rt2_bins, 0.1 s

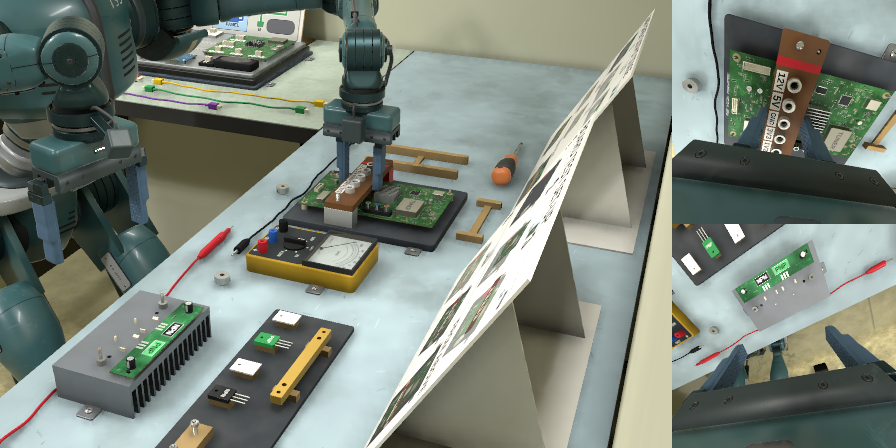R 451 -261 959, 0 0 -100, 0 -100 0, 110. L 464 233 852, 0 0 -100, 97 26 0, 45. Base. Camera 1192 -788 1413, -54 71 -46, 80 61 0

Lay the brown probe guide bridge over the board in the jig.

0 128 128 128 128 128 128 0 128 128 128 128 128 128 124 128 128 128
